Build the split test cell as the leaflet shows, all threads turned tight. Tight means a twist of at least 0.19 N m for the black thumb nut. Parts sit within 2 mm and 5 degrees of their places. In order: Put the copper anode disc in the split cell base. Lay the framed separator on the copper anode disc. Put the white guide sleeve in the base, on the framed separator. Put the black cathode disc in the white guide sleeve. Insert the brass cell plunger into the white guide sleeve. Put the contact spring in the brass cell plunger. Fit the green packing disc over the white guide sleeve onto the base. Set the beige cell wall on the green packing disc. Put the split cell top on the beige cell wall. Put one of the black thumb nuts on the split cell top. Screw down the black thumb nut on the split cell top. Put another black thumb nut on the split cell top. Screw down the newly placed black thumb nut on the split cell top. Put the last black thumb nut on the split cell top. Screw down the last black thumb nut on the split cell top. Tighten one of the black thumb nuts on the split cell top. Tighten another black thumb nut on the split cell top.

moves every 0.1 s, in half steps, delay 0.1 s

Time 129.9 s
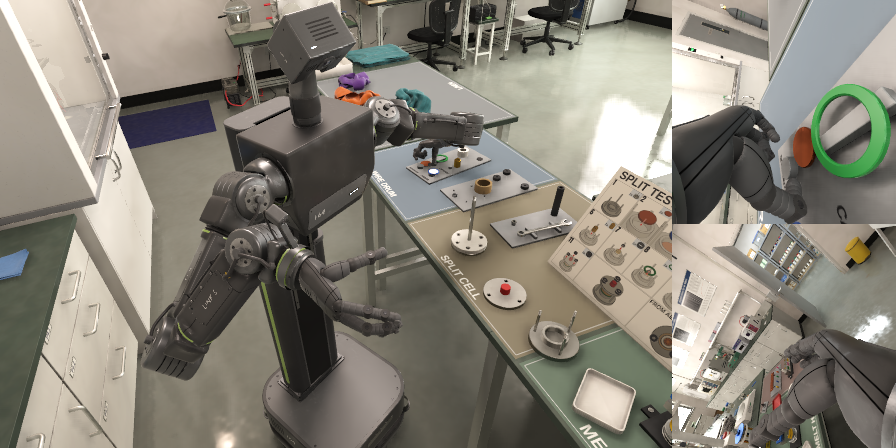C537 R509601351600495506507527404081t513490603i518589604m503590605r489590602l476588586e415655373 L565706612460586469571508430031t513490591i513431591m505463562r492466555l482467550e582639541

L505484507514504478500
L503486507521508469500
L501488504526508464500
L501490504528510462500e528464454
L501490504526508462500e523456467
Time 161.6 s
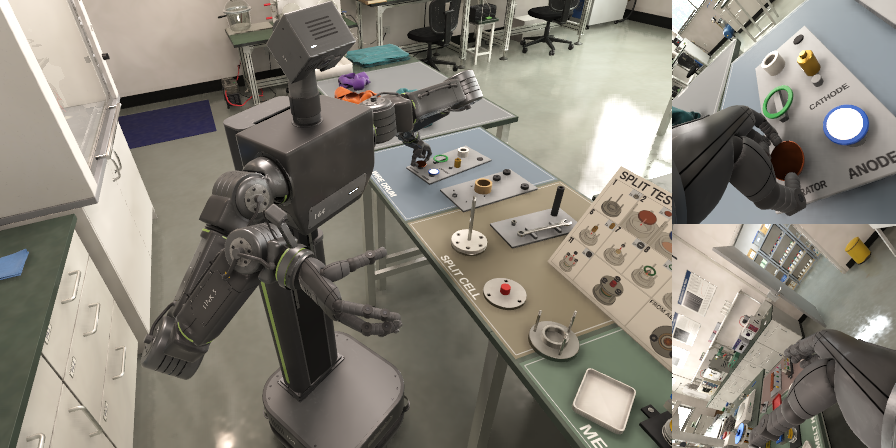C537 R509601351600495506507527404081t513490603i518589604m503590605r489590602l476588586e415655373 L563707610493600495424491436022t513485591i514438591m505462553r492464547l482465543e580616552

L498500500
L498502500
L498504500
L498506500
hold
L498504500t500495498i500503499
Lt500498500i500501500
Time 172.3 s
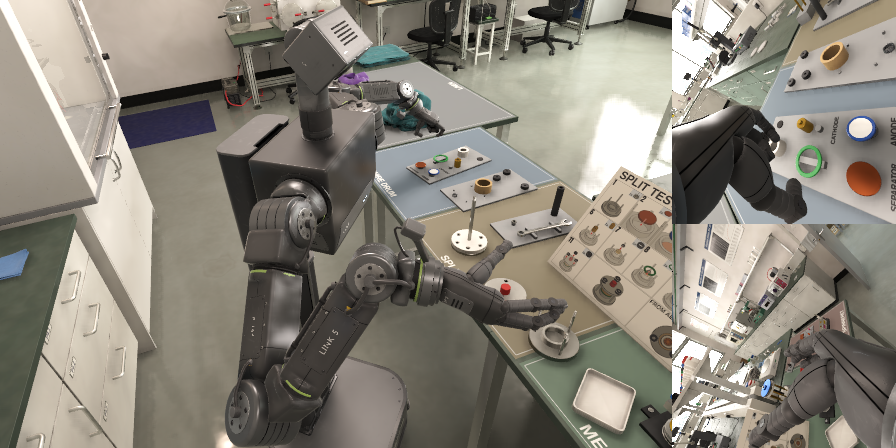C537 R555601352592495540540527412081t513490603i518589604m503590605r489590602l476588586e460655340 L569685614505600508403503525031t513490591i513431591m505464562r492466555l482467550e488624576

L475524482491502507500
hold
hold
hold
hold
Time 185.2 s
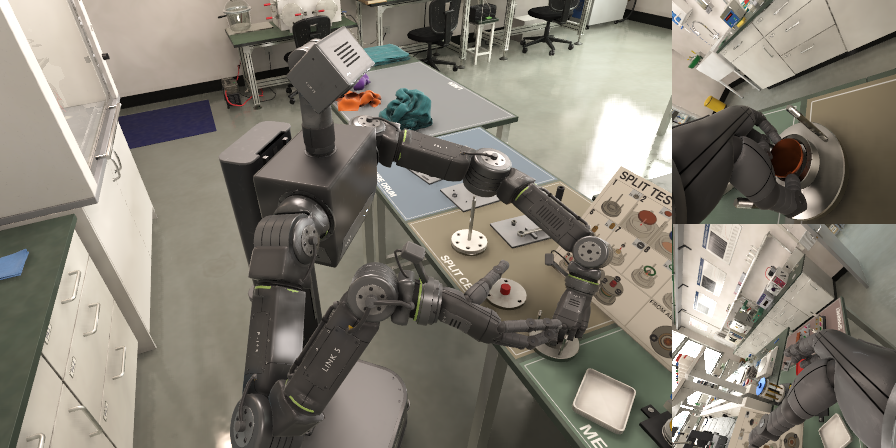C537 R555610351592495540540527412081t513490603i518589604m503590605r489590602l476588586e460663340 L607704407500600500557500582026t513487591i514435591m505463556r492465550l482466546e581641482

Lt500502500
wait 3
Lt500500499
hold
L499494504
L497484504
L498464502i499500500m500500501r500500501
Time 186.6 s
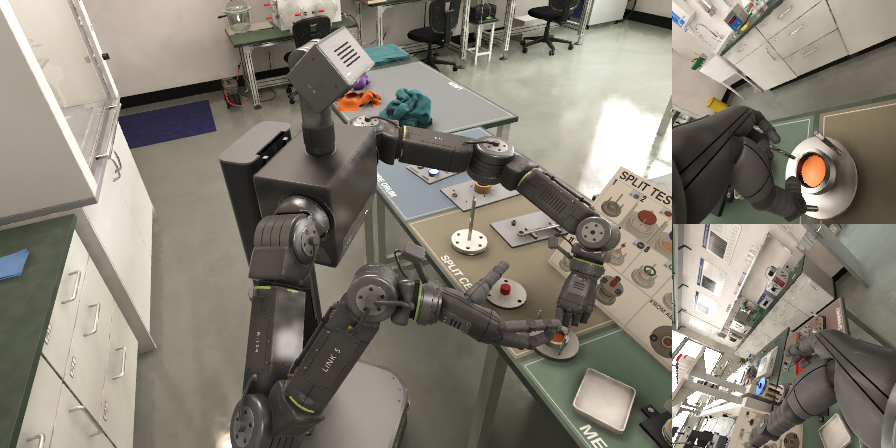C537 R555610351591495540540527412081t513490603i518589604m503590605r489590602l476588586e460663340 L607688408501600500556500583029t513489590i513433591m505463561r492465553l482466548e584633489

L482460600500476500500t500501500m500500501l500500501e511466633
L476480626500470502500r500500501e499472656
L471490639500468502500l500500501
L469496645500466502500
L469496645500466502500r500501501
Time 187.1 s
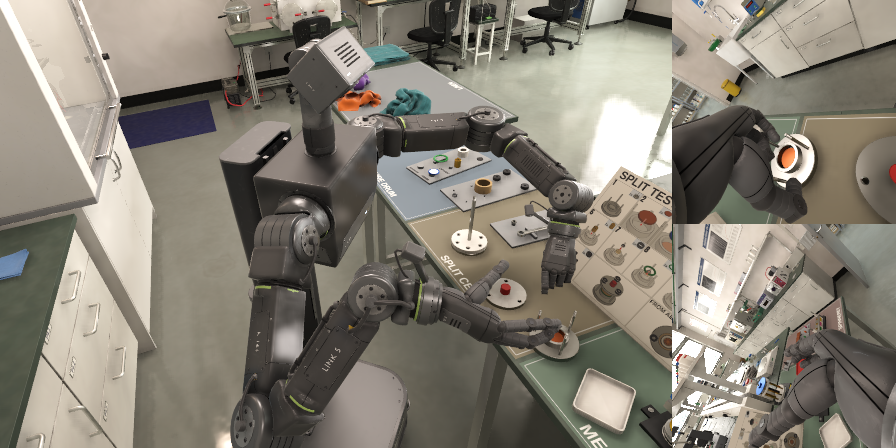C537 R555610352591495540540527412081t513490603i518589604m503590605r489590602l476588586e460663340 L603683432501600500539500592030t513490591i513431591m505463562r492465555l482466549e583626519

L471496645500466502500l500501501
L471498645500466502500e433486641
L471498645502466502500l501501501
L471498645502466502500
L471498645502466502500
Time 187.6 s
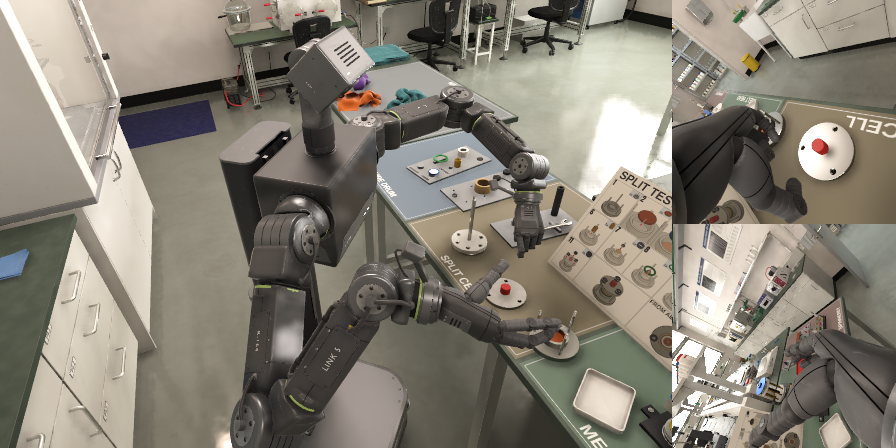C537 R555610352591495540540527412081t513490603i518589604m503590605r489590602l476588586e460663340 L597682462501600500515500599030t513490591i513431591m505463562r492466556l482467550e569624549

L477498644500466502500
L487498646500466502500
L497500645502466502500
L503500644502466500500
L503500644502466500500
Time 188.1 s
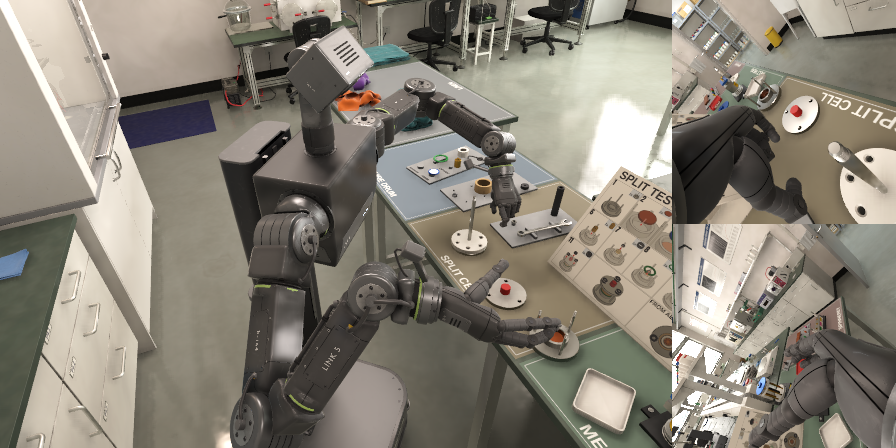C537 R555610352591495540540527412081t513490603i518589604m503590605r489590602l476588586e460663340 L595682492501600499490501600030t513490591i513431591m505463562r492466556l482467550e546624569

L497500643502466500500e393502546
L489502644502466500500e391504537
L479500642502466500500e390510531
L471500639500466500500
L462502638500466500500
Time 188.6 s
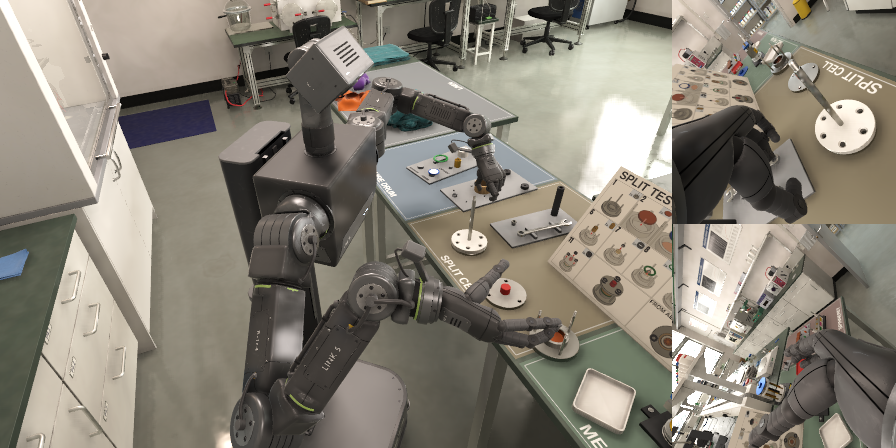C537 R555609352591495540540527412081t513490603i518589604m503590605r489590602l476588586e460663340 L594682518501600500469500595030t513490591i513431591m505463562r492466556l482467550e528624577

L458506635500466500500
L456512635502468500500
L456522633502468502500
L458530635502466502500
L462536634502466500500e434512493
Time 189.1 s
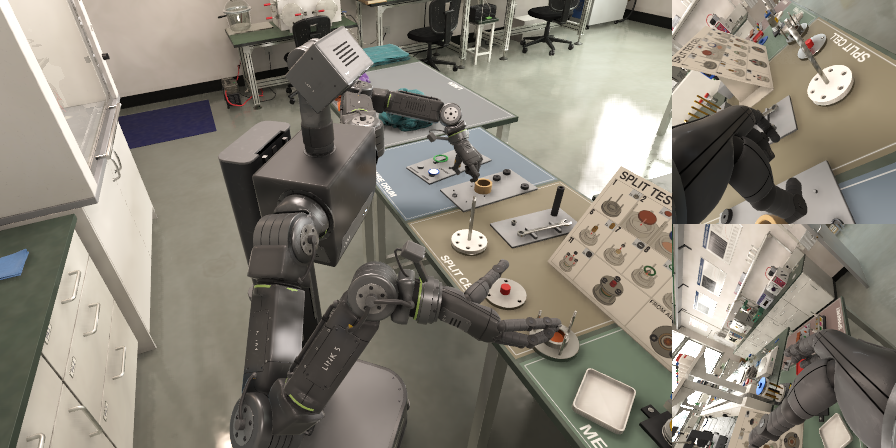C537 R555610352591495540540527412081t513490603i518589604m503590605r489590602l476588586e460663340 L585685549500600500445501583030t513490591i513431591m505463562r492466556l482467550e503625579

L462540634502466500500e447520491
L462540634502466500500
L462540634502466500500
L463542632502466500500
L463540628502466500500
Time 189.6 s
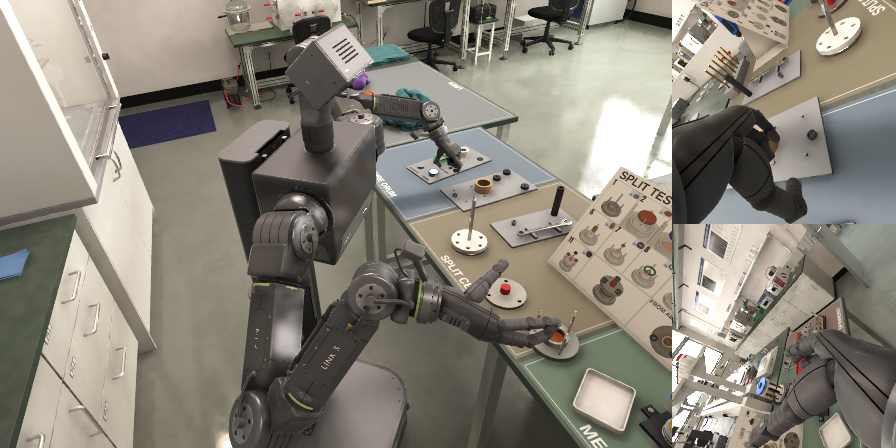C537 R555609352591495540540527412081t513490603i518589604m503590605r489590602l476588586e460663341 L577694578500600500426500567030t513490591i513431591m505463562r492466556l482467550e493630577

L467534614502470500500
L475526591502476500500
L484518560502484500500
L493508531
hold
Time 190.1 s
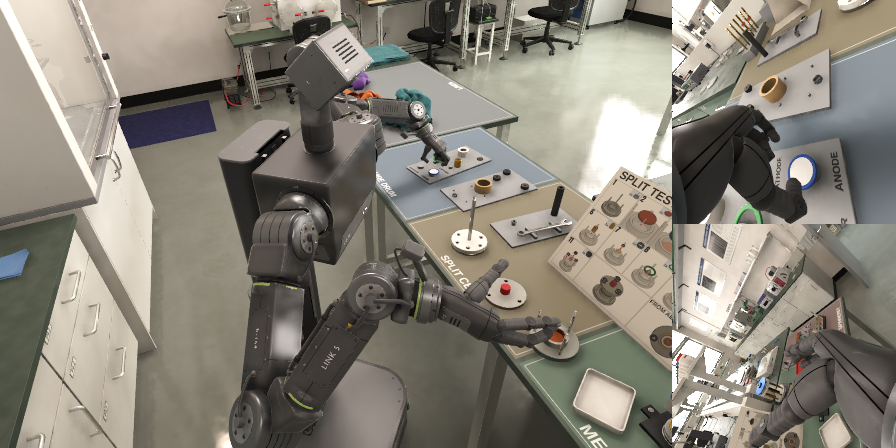C537 R555609352591495540540527412081t513490603i518589604m503590605r489590602l476588586e460663341 L573699595500600500416500554030t513490591i513431591m505463562r492466556l482467550e493633577

hold
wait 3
L498500498
L499500496
hold
L499498496
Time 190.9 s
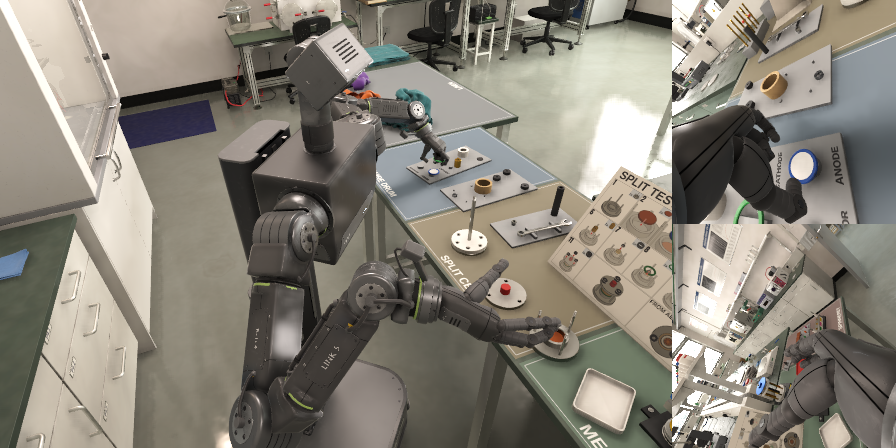C537 R555609352592495540540527412081t513490603i518589604m503590605r489590602l476588586e460663341 L573699595500600501416500554030t513490591i513431591m505463562r492466556l482467550e493633577

hold
hold
hold
L500508500
L500518500
L500534502498500500500
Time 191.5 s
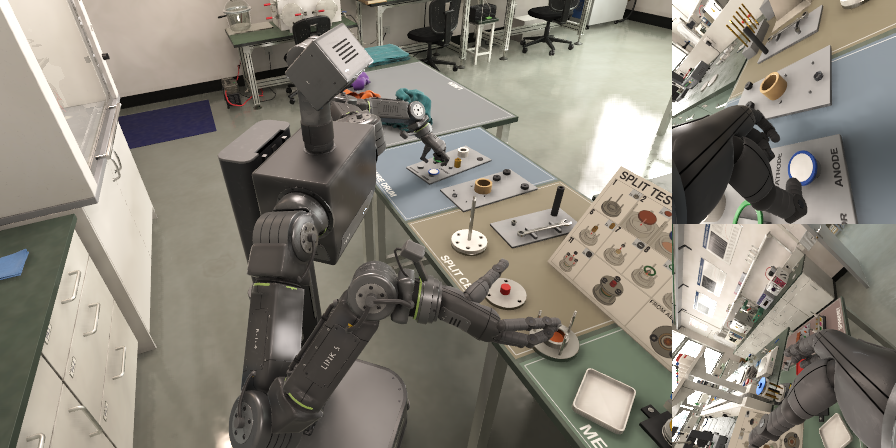C537 R555609352592495540540527412081t513490603i518589604m503590605r489590602l476588586e460663341 L573700595500600501416500554030t513490591i513431591m505463562r492466556l482467550e493634577

L500544502
L500542502
L500534500
L500520500
L498510498
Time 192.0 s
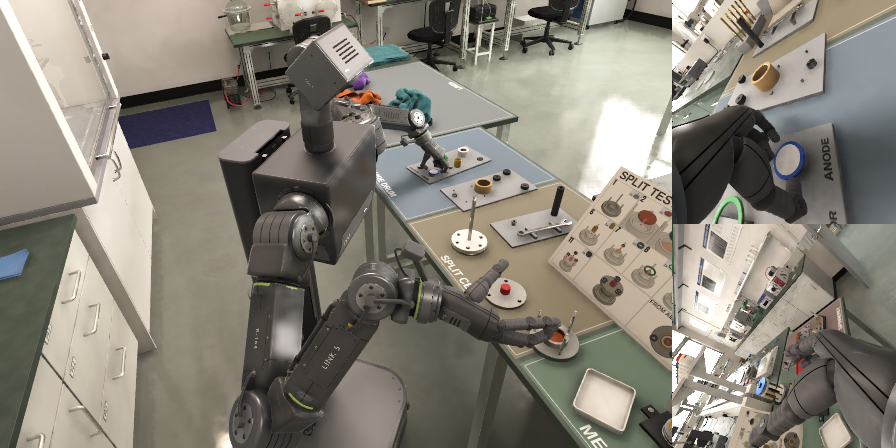C537 R555609352592495540540527412081t513490603i518589604m503590605r489590602l476588586e460663341 L573708596500600500416500554030t513490591i513431591m505463562r492466556l482467550e496638576

hold
hold
hold
Lt500498500i500503500
L500500500t500495500i500505500
Lt501495500
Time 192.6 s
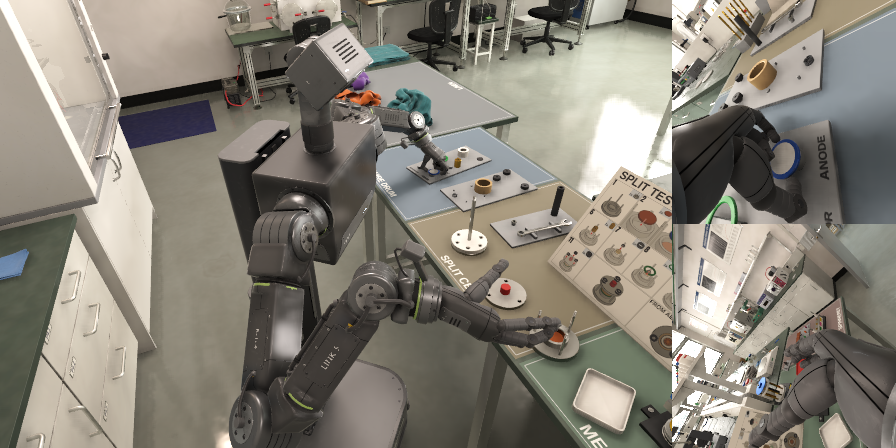C537 R555609352592495540540527412081t513490603i518589604m503590605r489590602l476588586e460663341 L573709595500600500416500554027t513488591i513434591m505463562r492466556l482467550e496638576

Lt501496500i501505500
Li500502500
Lt499500500l500500499
L498498500t500497499i501504499m500500497r500500498l500500498
Li501505499
Lt501495499i501506499r500500497l501500498
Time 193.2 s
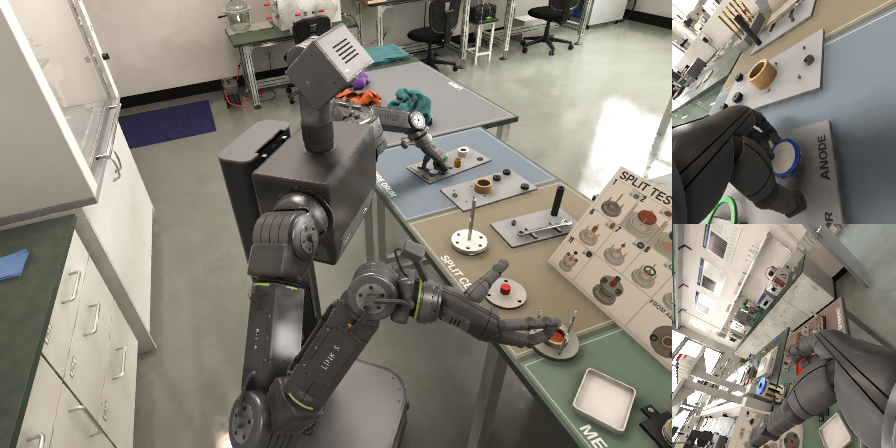C537 R555609352592495540540527412081t513490603i518589604m503590605r489590602l476588586e460663341 L573709595500600500416500554023t513486591i514437591m505463560r492466554l482467549e496638576

Lt500495499m500500497l501500498
Lt500494499r500500498
Lm500500497r500500498l500500498
Lm500500497r500500498l500500498
hold
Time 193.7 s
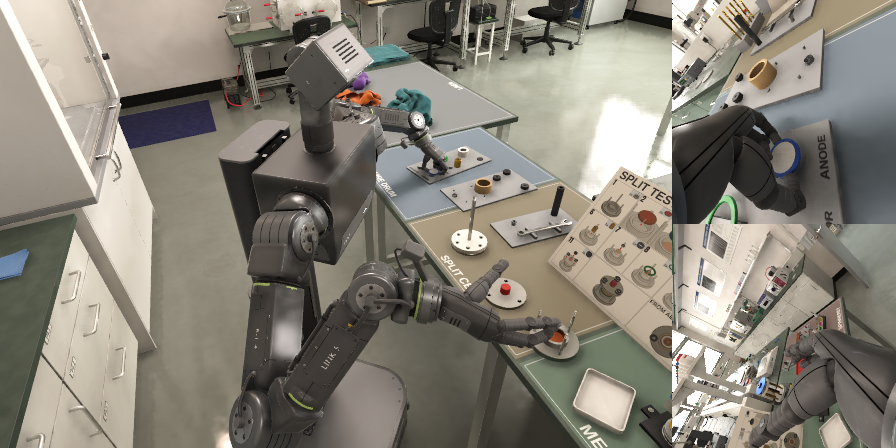C537 R555609352592495540540527412081t513490603i518589604m503590605r489590602l476588586e460663341 L573709596500600500416500554022t513485590i514437592m505463556r492467551l482467546e496638576

Lm500500498r500500498l500500498
L498496500
L498490500
L498476498t501495499m500499499r500499499l500499499
L501458494
L504444478500504500500
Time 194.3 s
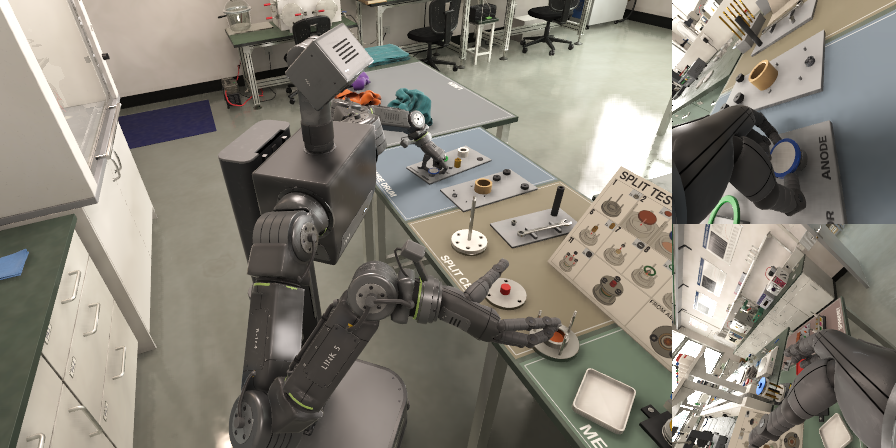C537 R555609352592495540540527412081t513490603i518589604m503590605r489590602l476588586e460663341 L573707596500600500416500554023t513485591i514437592m505463553r492466549l482467544e495637576

L507436455500512500500
L512438425500520500500r499499499l500499499
L516442399500526500500
L521446382498530500500
L522448374498532500500
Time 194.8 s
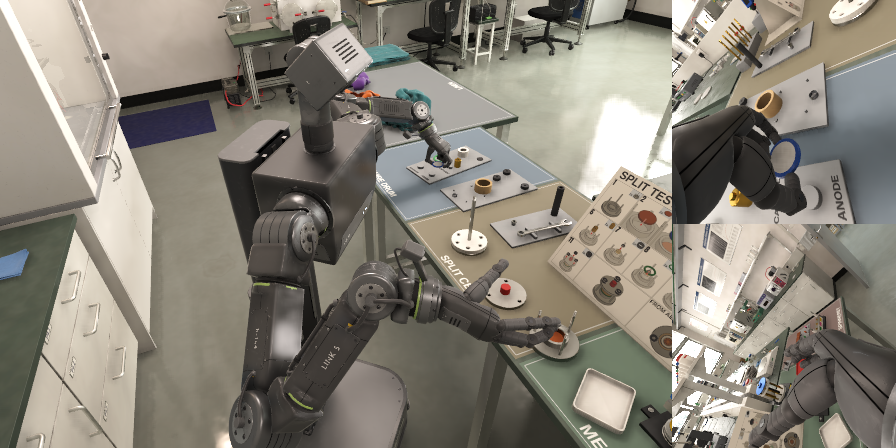C537 R555609352592495540540527412081t513490603i518589604m503590605r489590602l476588586e460663341 L575695583500600501423500563023t514485591i514437592m505462553r491465548l482465543e492630577

L523450370498534500500r500499499
L521450370498534500500
L523452370498534500500
L523458370498534500500
L523468368498534500500
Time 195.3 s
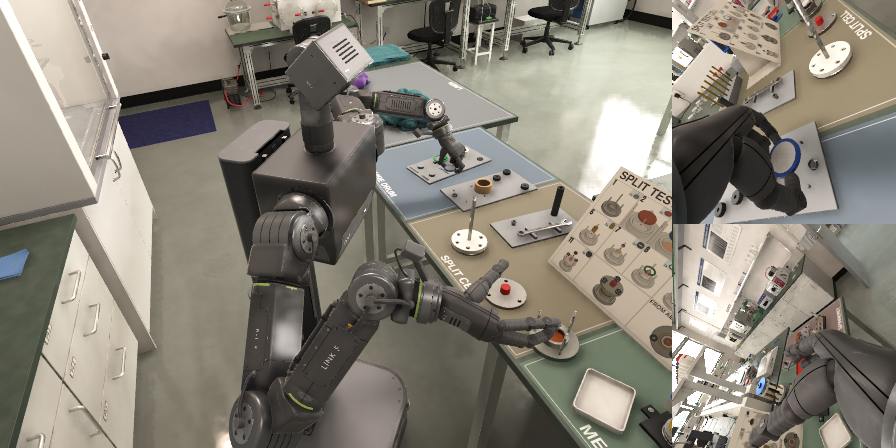C537 R555609352592495540540527412081t513490603i518589604m503590605r489590602l476588586e460663341 L580684556500600500440500580023t514485591i514437592m505462553r491464547l482465542e497625578

L524482366498532500500
L524490364498532500500
L522496364498532500500
L522498364498532500500
L522498364498532498500
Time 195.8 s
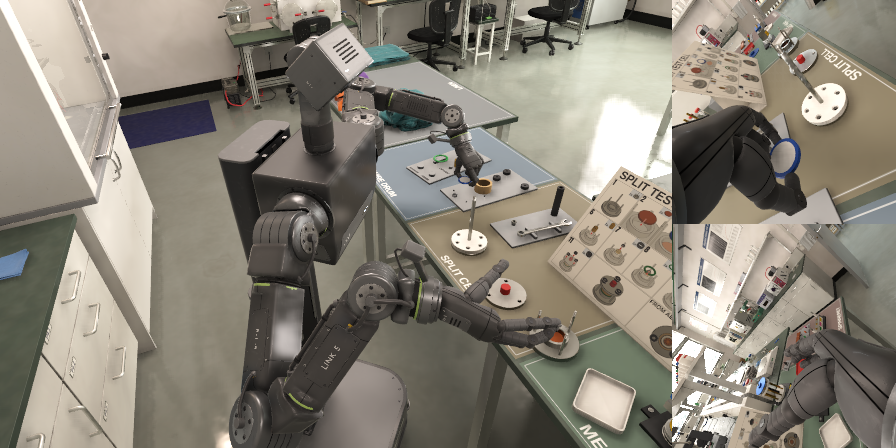C537 R555610352592495540540527412081t513490603i518589604m503590605r489590602l476588586e460663341 L585681528500600500460500592023t514485591i514437592m505462553r491464547l482465542e514623579

L524498364498532498500
L524498366498534498500
L524500366500534500500
L522500366500532500500
L522498364498532500500
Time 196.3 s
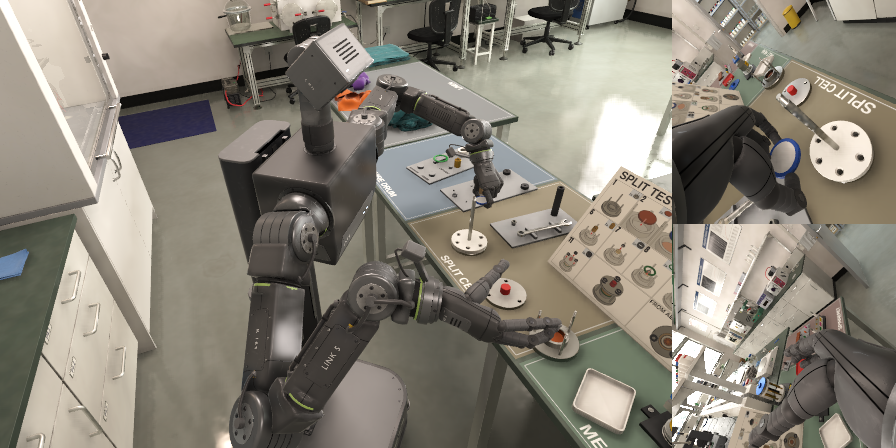C537 R555610352592495540540527412081t513490603i518589604m503590605r489590602l476588586e460663341 L590681500500600500483500599023t514485591i514437592m505462553r491464547l482465542e539623573

L522498364498532500500
L522498364498532500500e623498418
L522498366498532498500e617494405
L524498366498532498500
L524498366498532498500
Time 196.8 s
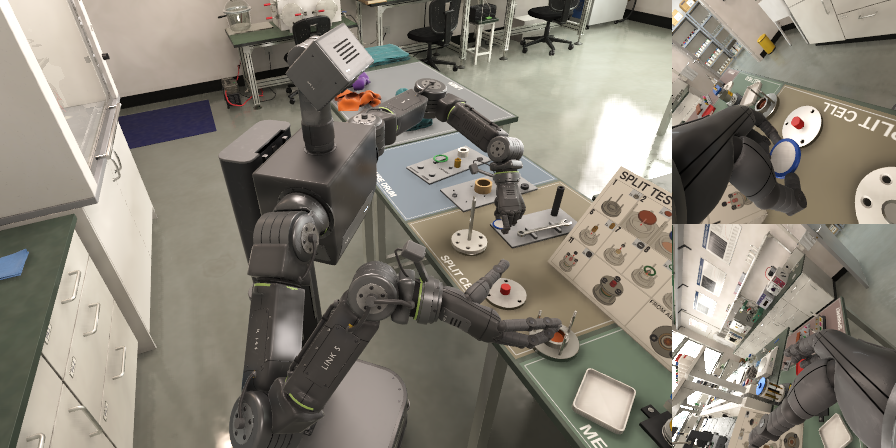C537 R555610352592495540540527412081t513490603i518589604m503590605r489590602l476588586e460663341 L595681472500600500506500600023t514485591i514437592m505462553r491464547l482465542e564623555

L524502366500532498500
L524506366500532500500
L524510366498532498500e571510363
L524514366498532500500
L524516366498532498500
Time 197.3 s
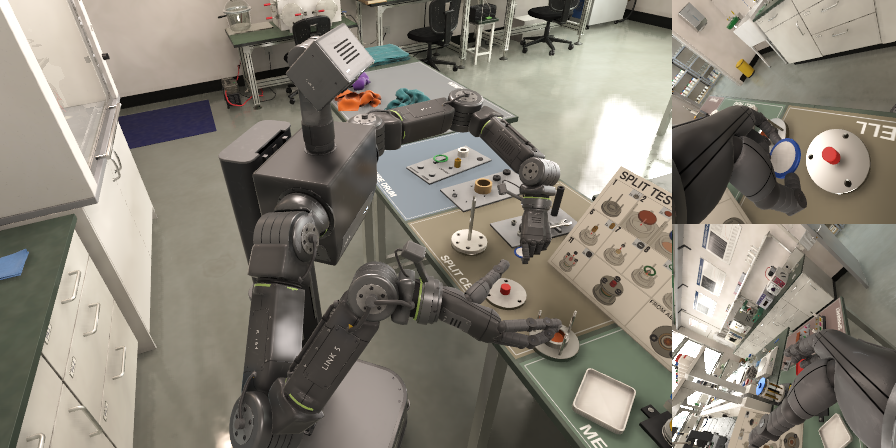C537 R555610352592495540540528412081t513490603i518589604m503590605r489590602l476588586e459663341 L600683444499600500529500596023t514485591i514437592m505462553r491464547l482465542e581624528

L523516368498532498500
L523516370498532498500
L524516374498530498500
L520514390498526500500
L516510415498520498500
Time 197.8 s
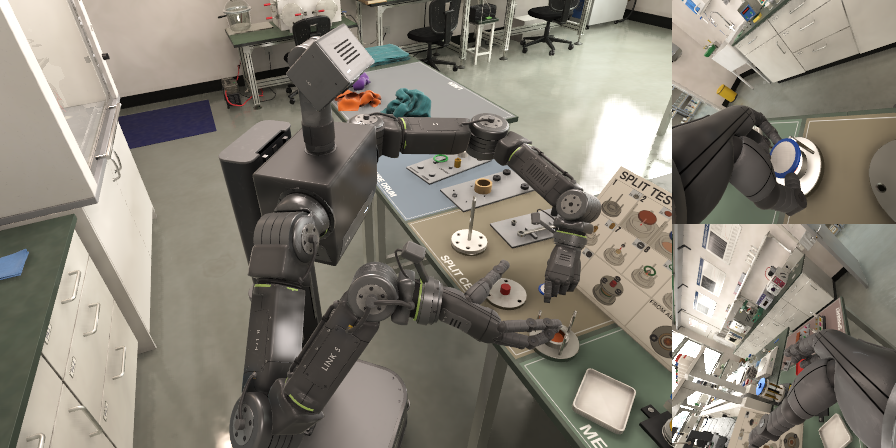C537 R555610351592495540540528412081t513490603i518589604m503590605r489590602l476588586e459663341 L605686416499600500551500586023t514485591i514437592m505462553r491464547l482465542e585631496

L509506447498514498500
hold
L501500494
hold
Li501506498
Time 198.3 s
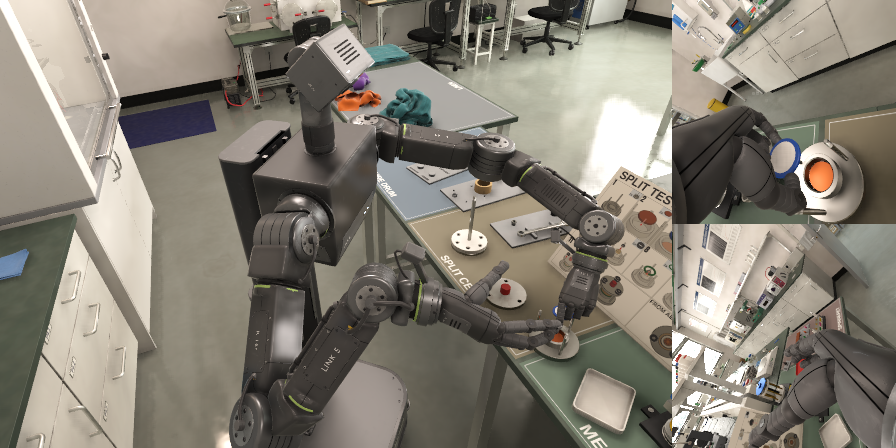C537 R555610351592495540540527412081t513490603i518589604m503590605r489590602l476588586e459663341 L607688406500600499557501582023t514485591i514437592m505462553r491464547l482465542e583633486

hold
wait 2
L499498506
L501498508e500496500
Le500494500
hold
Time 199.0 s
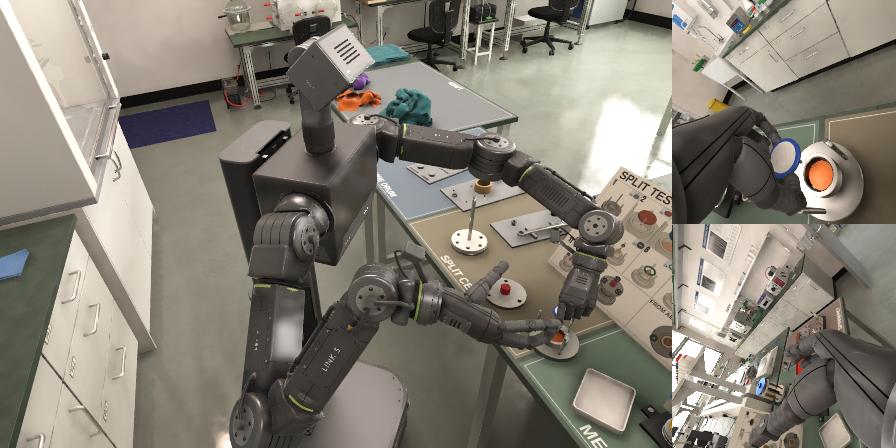C537 R555610351592495540540528412081t513490603i518589604m503590605r489590602l476588586e459663341 L607688407500600499557500582023t514485591i514437591m505462553r491464547l482465542e583632486

hold
hold
L498508502
L497520504
L497542504
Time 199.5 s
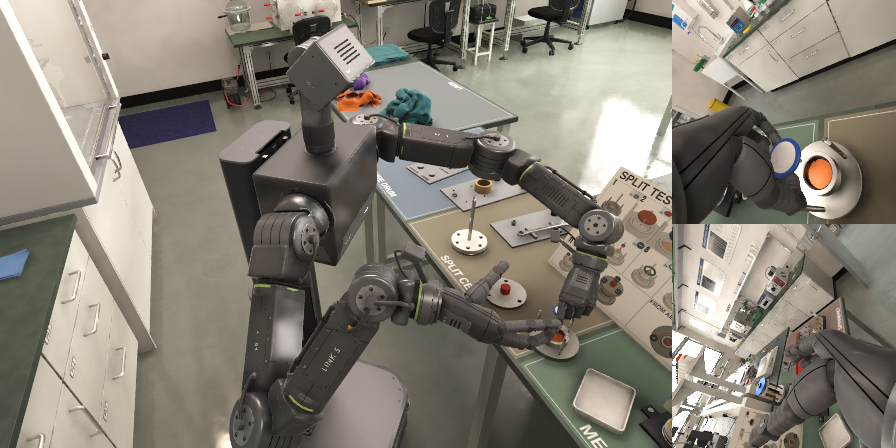C537 R555610351592495540540528412081t513490603i518589604m503590605r489590602l476588586e459663341 L607688407500600499557500582023t514485591i514437591m505462553r491464547l482465542e583632486

L497558504502500500500
L498564502
L498558502
L498542502
L497528504
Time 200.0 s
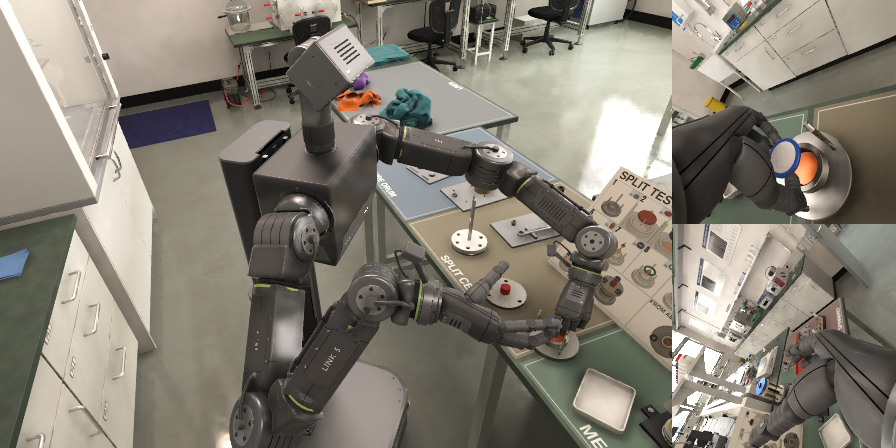C537 R555610351592495540540528412081t513490603i518589604m503590605r489590602l476588586e459663341 L607700407500600500557500582023t514485591i514437591m505462553r491464547l482465542e581639483

hold
hold
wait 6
L498500502
hold
L498504502498500500500
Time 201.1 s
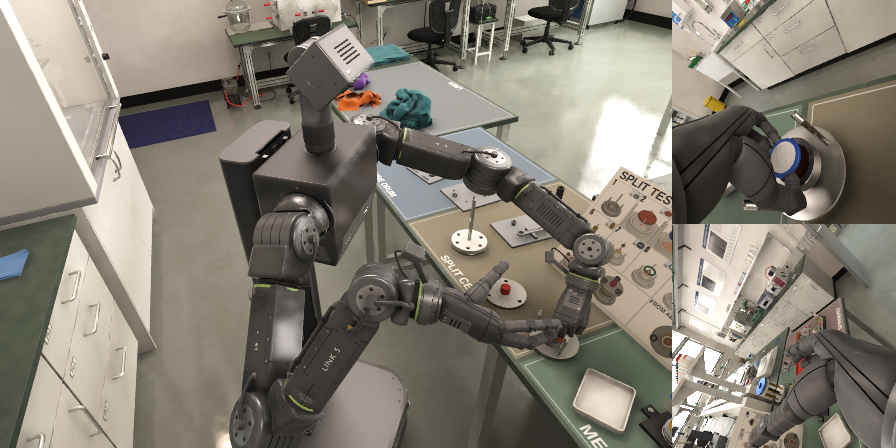C537 R555610351592495540540528412081t513490603i518589604m503590605r489590602l476588586e459663341 L607702407500600500557500582023t514485591i514437591m505462553r491464547l482465542e581640482

L497506504
L499510504
L499510504
hold
L498502502
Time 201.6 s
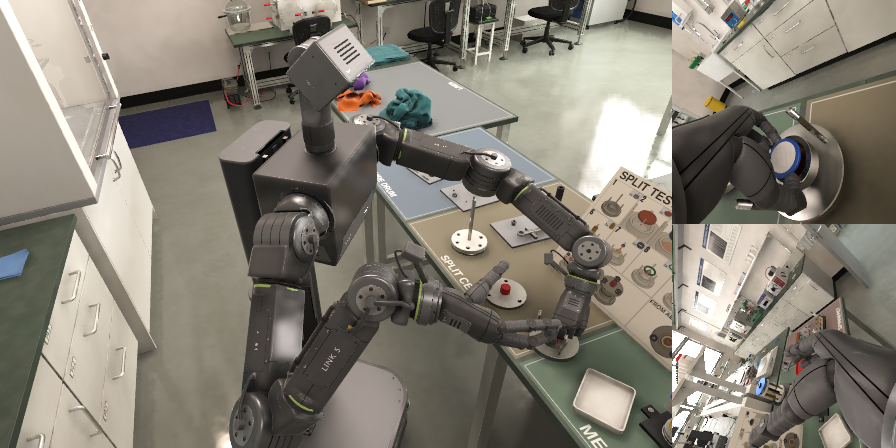C537 R555610351592495540540527412081t513490603i518589604m503590605r489590602l476588586e459663341 L607704407500600499557500582023t514485590i514437591m505462553r491464547l482465542e580641482

hold
Lt500496500i500503500
Li500503500
Lt500497500i500503500
Lt500497499i500504499
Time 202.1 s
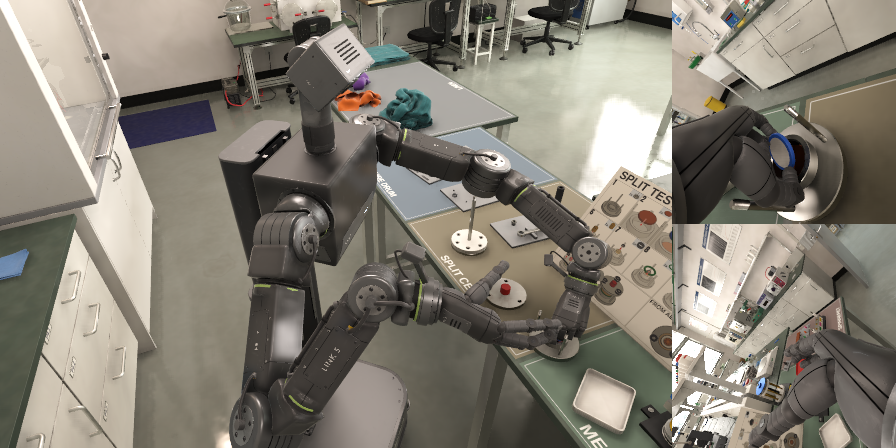C537 R555610351592495540540528412081t513490603i518589604m503590605r489590602l476588586e459663341 L607705407500600500557500582013t514479590i515444590m505462553r491464547l482465542e580642482

Lt501496499
L499496504t501496499i501504499
L501494504t501497500
L503494505t500499500i500501500r500500501l500500501
L503496505t500500501i500500501m500500502r500500502l500500502
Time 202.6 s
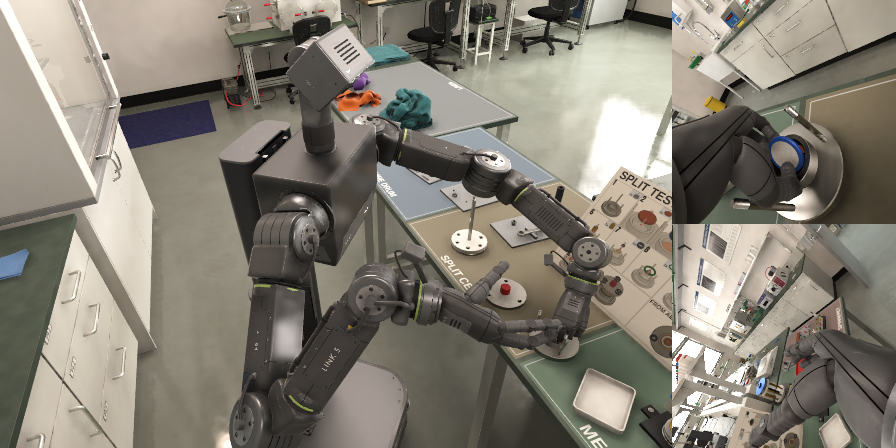C537 R555610351592495540540527412081t513490603i518589604m503590605r489590602l476588586e459663341 L607704407500600500557500582006t515474589i515448590m505462553r491464547l482465542e580641482

L503498505i500500501m500501503
L503498505t500499500i500501501r500501502l501501502
L503498505t500496500i500503501m500501508r500502507l501502506
Lt500496501i500504501
L501498504t500496501i500500501
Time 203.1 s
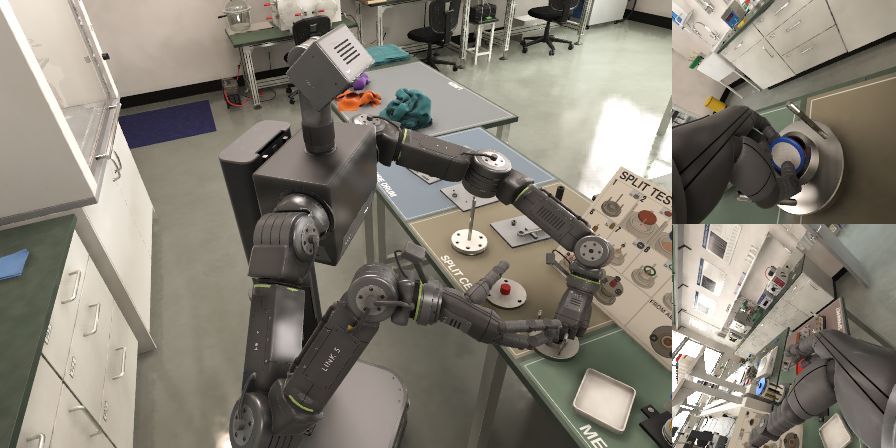C537 R555610351592495540540528412081t513490603i518589604m503590605r489590602l476588586e459663341 L608704407500600500557500582003t515472590i515449592m505464559r492466553l482467548e580641481

Lt500501500i500501499
Lt501499498i501504497m500500499r500500499
Lt501497498i501506497m500500498r500500498l500500498
Lt500500499i500502498
Lt498509502i499492500m500500501r501500500l500500499
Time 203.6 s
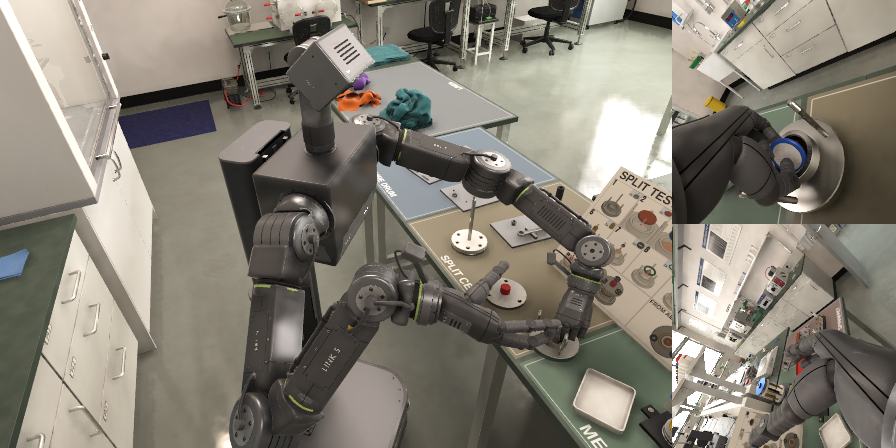C537 R555610351592495540540528412081t513490603i518589604m503590605r489590602l476588586e459663341 L609704407500600500557500582001t515470589i515450592m505464561r491466554l482467549e580641481

Lt498518502i498483500r500500502l500500501
L497498504t497517501i498483500m500500502
Lt499511500l500500501
Lt499506500
Lt501502500
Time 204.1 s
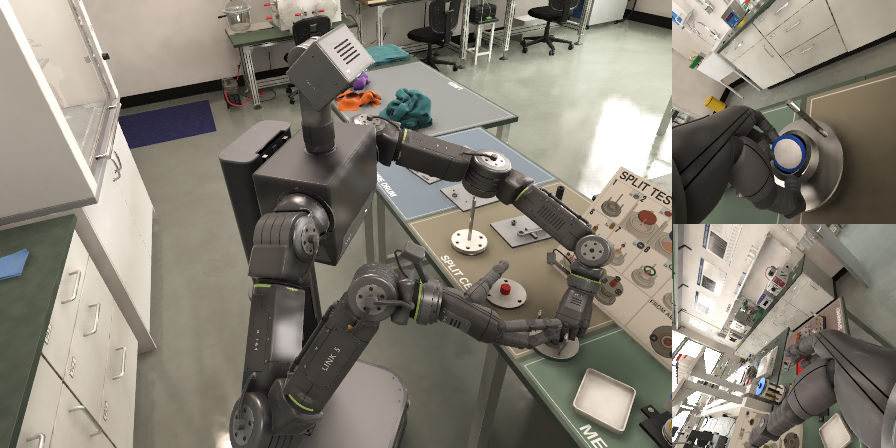C537 R555610351592495540540527412081t513490603i518589604m503590605r489590602l476588586e459663341 L609704407500600500557500582028t512489591i513432591m505464562r492466556l482467549e580641481

hold
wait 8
L498498502
L496498501
L494498501
L492496499
